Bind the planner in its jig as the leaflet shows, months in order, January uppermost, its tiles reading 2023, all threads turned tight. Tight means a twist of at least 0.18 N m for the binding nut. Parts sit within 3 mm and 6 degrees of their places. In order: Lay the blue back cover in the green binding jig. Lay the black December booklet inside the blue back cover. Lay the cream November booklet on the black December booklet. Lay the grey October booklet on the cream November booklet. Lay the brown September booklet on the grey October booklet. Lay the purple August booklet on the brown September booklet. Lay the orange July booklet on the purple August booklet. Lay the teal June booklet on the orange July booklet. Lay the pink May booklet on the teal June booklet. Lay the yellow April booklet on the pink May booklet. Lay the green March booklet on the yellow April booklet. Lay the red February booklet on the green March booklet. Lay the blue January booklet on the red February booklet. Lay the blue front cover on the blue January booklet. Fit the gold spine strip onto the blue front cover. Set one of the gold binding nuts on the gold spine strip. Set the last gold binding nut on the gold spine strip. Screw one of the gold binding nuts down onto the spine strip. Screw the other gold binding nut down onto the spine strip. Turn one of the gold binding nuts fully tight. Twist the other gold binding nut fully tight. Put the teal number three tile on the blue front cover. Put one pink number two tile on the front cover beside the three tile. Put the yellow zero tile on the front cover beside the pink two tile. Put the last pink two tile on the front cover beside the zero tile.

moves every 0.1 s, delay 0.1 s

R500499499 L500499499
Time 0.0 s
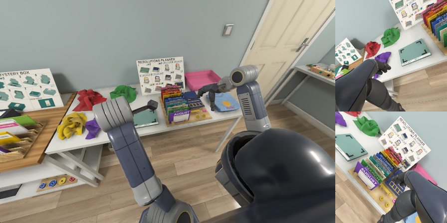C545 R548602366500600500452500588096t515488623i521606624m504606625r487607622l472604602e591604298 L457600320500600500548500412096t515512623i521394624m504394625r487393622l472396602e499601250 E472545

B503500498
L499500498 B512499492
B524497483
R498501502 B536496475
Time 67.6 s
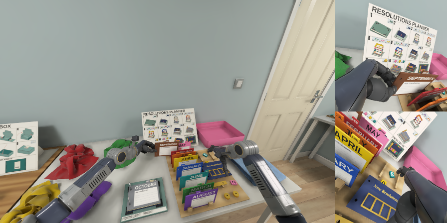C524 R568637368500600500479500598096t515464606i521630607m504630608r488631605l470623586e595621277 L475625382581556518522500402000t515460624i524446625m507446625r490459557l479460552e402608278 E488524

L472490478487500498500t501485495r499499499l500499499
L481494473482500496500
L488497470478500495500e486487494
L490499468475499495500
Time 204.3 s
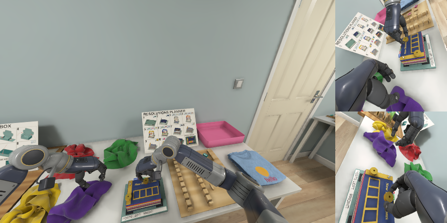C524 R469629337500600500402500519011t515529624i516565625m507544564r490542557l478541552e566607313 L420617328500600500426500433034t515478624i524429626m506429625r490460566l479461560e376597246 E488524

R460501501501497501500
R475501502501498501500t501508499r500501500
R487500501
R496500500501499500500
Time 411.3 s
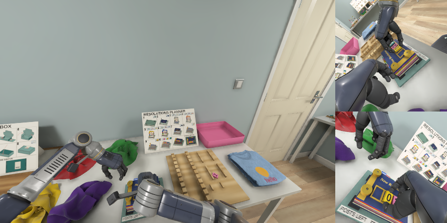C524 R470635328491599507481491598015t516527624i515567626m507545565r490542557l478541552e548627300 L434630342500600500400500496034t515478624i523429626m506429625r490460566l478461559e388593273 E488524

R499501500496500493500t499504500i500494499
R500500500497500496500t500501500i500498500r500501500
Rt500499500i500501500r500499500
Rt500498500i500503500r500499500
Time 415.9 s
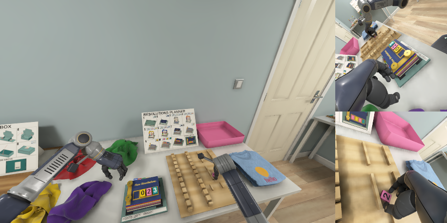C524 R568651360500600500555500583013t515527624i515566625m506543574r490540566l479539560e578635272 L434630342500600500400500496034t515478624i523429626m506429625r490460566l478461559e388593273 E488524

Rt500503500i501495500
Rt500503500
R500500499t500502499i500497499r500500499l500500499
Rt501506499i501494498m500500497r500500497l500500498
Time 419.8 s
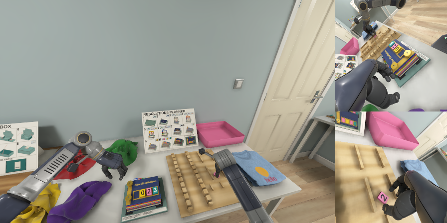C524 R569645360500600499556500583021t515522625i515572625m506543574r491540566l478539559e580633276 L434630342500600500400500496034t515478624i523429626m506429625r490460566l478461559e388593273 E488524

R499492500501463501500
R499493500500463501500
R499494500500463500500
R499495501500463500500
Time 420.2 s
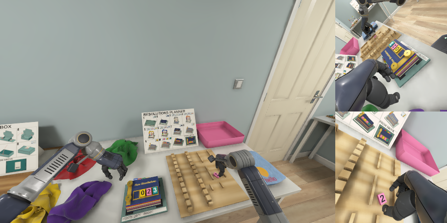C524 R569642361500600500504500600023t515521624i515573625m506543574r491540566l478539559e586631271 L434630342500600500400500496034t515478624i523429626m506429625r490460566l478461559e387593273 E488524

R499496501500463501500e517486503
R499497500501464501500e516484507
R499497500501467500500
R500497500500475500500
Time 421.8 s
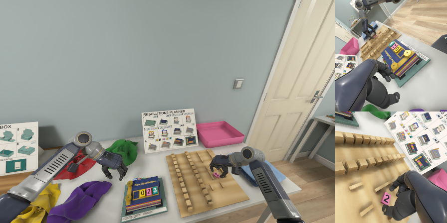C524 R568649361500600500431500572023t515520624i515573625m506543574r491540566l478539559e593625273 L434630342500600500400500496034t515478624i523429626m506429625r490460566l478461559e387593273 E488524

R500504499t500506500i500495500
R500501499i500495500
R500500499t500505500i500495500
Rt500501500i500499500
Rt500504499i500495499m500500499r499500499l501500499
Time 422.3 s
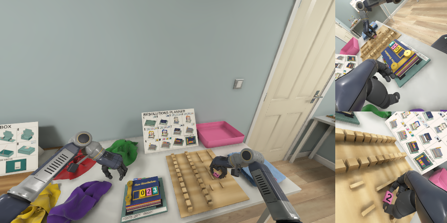C524 R568651361500600500431500572015t515526625i515569626m506543574r491540566l478539559e592626272 L434630342500600500400500496034t515478624i523429626m506429625r490460566l478461559e387593273 E488524

Rt501507498i501493498m500500497r500500497l501500497
hold
Rt501508498i501492498m500500497r500500497
Rm500500497r500500497l500500498
Rm500500497l500500498
R500497499t500507499m500500497r500500497l500501498
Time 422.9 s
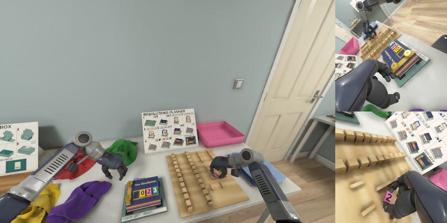C524 R568651361500600500431500572014t515527624i515567625m507543570r490540562l479539556e592626272 L434630342500600500400500496034t515478624i523429626m506429625r490460566l478461559e387593273 E488524

R500494499
R499487499m500500497r500501498l500501498
R497480498e507491505
R489474496500502500500e507492505
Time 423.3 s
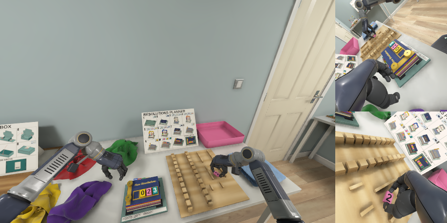C524 R568647361500600500431500572014t515527625i515567625m507543567r490540559l479540554e593625273 L434630342500600500400500496034t515478624i523429626m506429625r490460566l478461559e387593273 E488524

R479470492500504501500i501493499m500501498r499501499l500501499e503495505
R465470488501506502500e497500505
R454473484500508503500e493504505
R446480481500509503500e489507507
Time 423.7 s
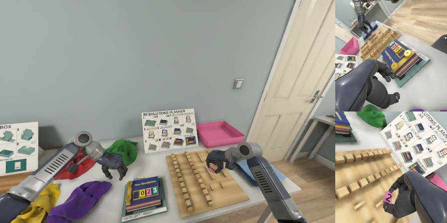C524 R556635357498600501437498577015t515527625i515567625m507544564r490541558l478541552e594623275 L434630342500600500400500496034t515478624i523429626m506429625r490460566l478461559e387593273 E488524

R443486480500509503500e486508509
R440493479501509503500e483509510
R439497479501509503500e480509512
R439499479501509503500e477507516
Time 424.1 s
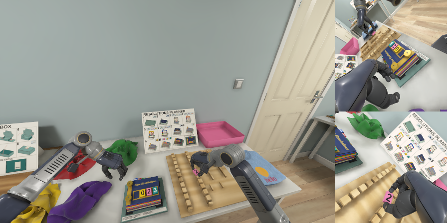C524 R530629348494600502448495585015t515527625i515567625m507544564r490541558l478541552e589626278 L434630342500600500400500496034t515478624i523429626m506429625r490460566l478461559e387593273 E488524

R439500479501509503500e475505520
R438500479501508503500e471502525
R438500479501508503500e467499529
R439500478501509503500e461496530
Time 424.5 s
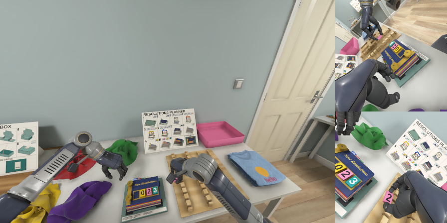C524 R503629340490599505460492591015t515527625i515567625m507544564r490541558l478541552e577629287 L434630342500600500400500496034t515478624i523429626m506429625r490460566l478461559e388593273 E488524

R440499478501509503500e456494530
R442500479501508503500e453492526
R445502481501508503500e452492520
R455505484501506502500e459493512
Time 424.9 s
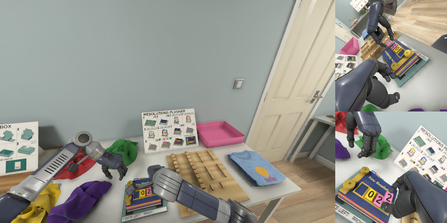C524 R476630331487599508473489596015t515527625i515567625m507544564r490541558l478541552e559626300 L434630342500600500400500496034t515478624i523429626m506429625r490460566l478461559e388593273 E488524

R466507487501504502500e470496505
R479507492500503502500
R490506495500502501500
R497503497
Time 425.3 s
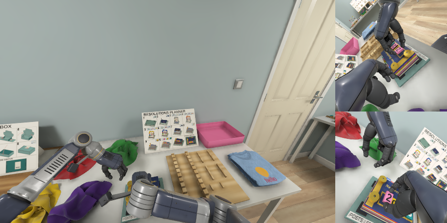C524 R463633326486599509479488597015t515527625i515567625m507544564r490541558l478541552e545624303 L435630342500600500400500496034t515478624i523429626m506429625r490460566l478461559e388593273 E488524

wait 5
R501499500
hold
hold
hold
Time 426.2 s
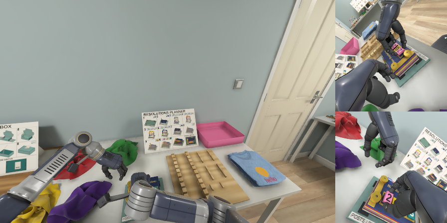C524 R463633326486599509479488597015t515527625i515567625m507544564r490541558l478541552e544624303 L434630342500600500400500496034t515478624i523429626m506429625r490460566l478461559e388593273 E488524

R500502500
R500504500501501500500
R500503499
R501502499
R503501498
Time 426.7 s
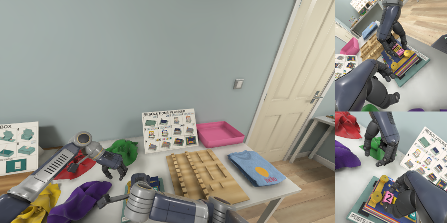C524 R462635326486598510480487597015t515527625i515567625m507544564r490541558l478541552e544625302 L434630342500600500400500496034t515478624i523429626m506429625r490460566l478461559e388593273 E488524

R504500498
R503500498499500499500
R502500498498500497500
R501501499497500495500
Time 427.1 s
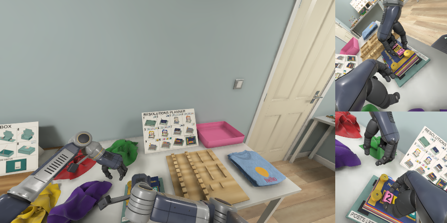C524 R463635326486599510480488597014t515527625i515568626m507544564r490541558l478541552e544625302 L434630342500600500400500496034t515478624i523429626m506429625r490460566l478461559e388593273 E488524

R500501500495500493500
R499501500495501492500
R499501500496501493500t500505499i500494499r500501499
R500501500497500496500t500502500i500498500r500501500
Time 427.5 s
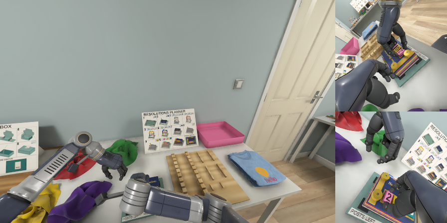C524 R463635326496600504480495598014t516528624i515568626m507544564r490541558l478541552e540622305 L435630342500600500400500496034t515478624i523429626m506429625r490460566l478461559e388593273 E488524

R501500500t500499500i500501500r500499500
R501500500500500499500t500498500i500502500r500499500
Rt500497500i500504500
Rt500496500i500505500
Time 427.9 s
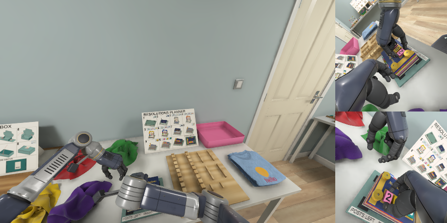C524 R463636326500600501480499598016t515526625i515570626m507544564r490541558l478541552e538621306 L434630342500600500400500496034t515478624i523429626m506429625r490460566l478461559e388593273 E488524

Rt500495500m500499504r500500502l500499502
Ri500501500m500499507r500501504l501497503
R502498499m500499507r500499506l501497504
R505490500500498501500m500500506l501498503
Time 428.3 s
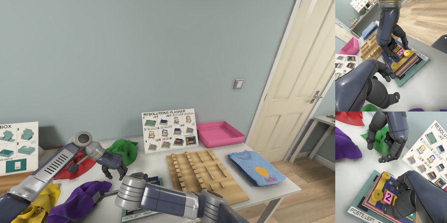C524 R463636326500600501480499598023t515521625i515574626m507543569r490541560l479539555e538621306 L434630342500600500400500496034t515478624i523429626m506429625r490460566l478461559e388593273 E488524

R511481501500495500500r500498503
R522479505500490500500r500500502l500500502e521494507
R532481508500485500500r500500502
R542485511500482500500
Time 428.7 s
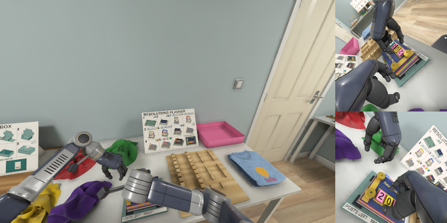C524 R468630327500600501472499596023t515521625i515574626m507543573r490540564l479538557e543619307 L435630342500600500400500496034t515478624i523429626m506429625r490460566l478461559e388593273 E488524

R548490513499480500500l500501501
R551493515499479500500
R552494516500478500500m500500501l500501501e548505479
R552495516500478500500e544502479
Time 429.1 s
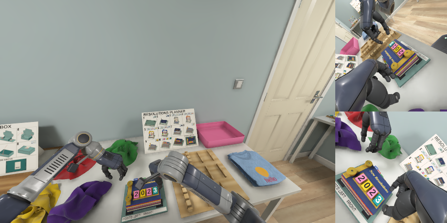C524 R487625333500600500445500583023t515520625i515574626m507543574r490540566l478539559e563622302 L434630342500600500400500496034t515478624i523429626m506429625r490460566l478461559e388593273 E488524

R552495516500479499500
R550495515500479499500
R546495514500480500500
R536496510500485500500
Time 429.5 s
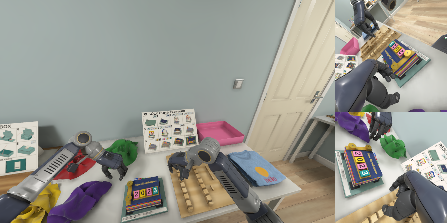C524 R510622341500600501421500561023t515520625i515574626m507543574r490540566l478539559e579622294 L434630342500600500400500496034t515478624i523429626m506429625r490460566l478461559e388593273 E488524

R524497506500490500500
R512498503
hold
R500500499500500499500
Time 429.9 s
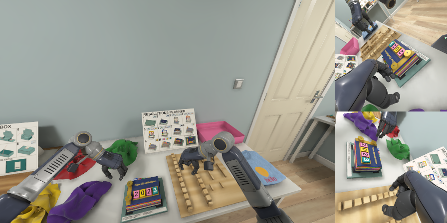C524 R521621344499600500412499547023t515520625i515574626m507543574r490540566l478539559e584621291 L434630342500600500400500496034t515478624i523429626m506429625r490460566l478461559e387593273 E488524

hold
hold
hold
R499500499
hold
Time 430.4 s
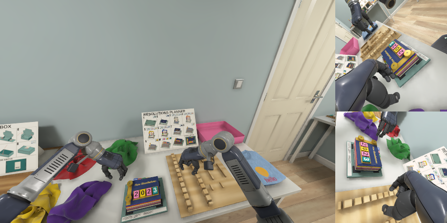C524 R521621344500600500412500547023t515520625i515574626m507543574r490540566l478539559e584621291 L434630342500600500400500496034t515478624i523429626m506429625r490460566l478461559e388593273 E488524

hold
hold
R504495500t500494500i500506500 L492493496t500507500i500493500m500493500
R508491500t500489500i500511500 L483486493t500513500i500487500m500487500
R509489500 L480483491
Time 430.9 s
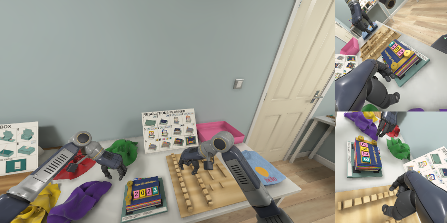C524 R522621344500600500412500547024t515520625i515574626m507543574r490540566l478539559e584620292 L433629341500600500400500496036t515479624i523427626m506428625r490460566l478461559e387593272 E488524

R509490501 L481484491
R507493501 L481484492e493491494
R505496500 L481485492e493490494
L482485492e494490496
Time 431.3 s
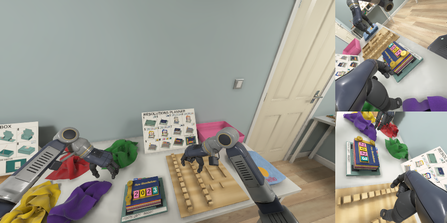C524 R525617345500600500412500547039t515510625i515584626m507543574r490540566l478539559e586618293 L424622338500600500400500496060t515490624i523416626m506416625r490460566l478461559e383590269 E488524

R501499499 L484486493e495492496
R500499499 L488489494
L492493496
L496496498
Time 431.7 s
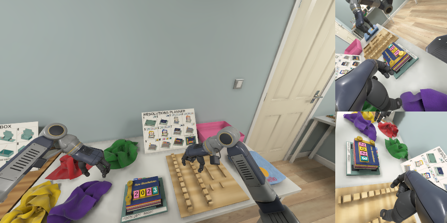C524 R526616345500600500412500547039t515510625i515584626m507543574r490540566l478539559e586618293 L417616335500600500400500496060t515491624i523416626m506416625r490460566l478461559e381586266 E488524

hold
hold
hold
hold
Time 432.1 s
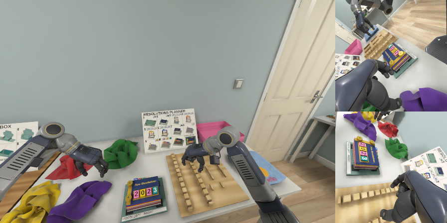C524 R526616345500600500412500547039t515510625i515584626m507543574r490540566l478539559e586618293 L416615335500600500400500496060t515491624i523416626m506416625r490460566l478461559e381586266 E488524

hold
hold
hold
hold
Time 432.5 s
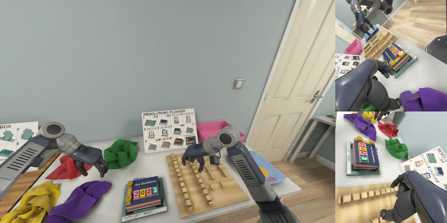C524 R526616345500600500412500547039t515510625i515584626m507543574r490540566l478539559e586618293 L416615335500600500400500496060t515491624i523416626m506416625r490460566l478461559e381586266 E488524

hold
hold
hold
hold
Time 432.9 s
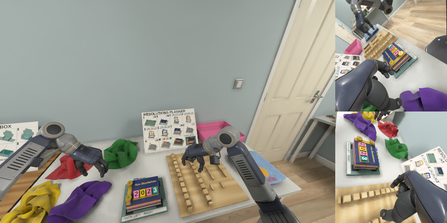C524 R526616345500600500412500547039t515510625i515584626m507543574r490540566l478539559e586618293 L416615335500600500400500496060t515491624i523416626m506416625r490460566l478461559e381586266 E488524

done
